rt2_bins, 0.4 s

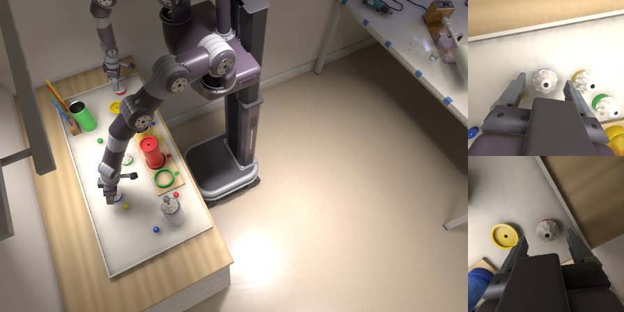R 386 -333 880, 16 -6 -98, -40 -92 -1, 79. L 591 217 863, 28 -11 -95, -35 -94 1, 79. Base. Camera 362 883 2101, -22 -42 -88, -89 46 0

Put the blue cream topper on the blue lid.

0 128 128 128 128 128 128 40 128 128 111 128 128 128 40 128 128 128
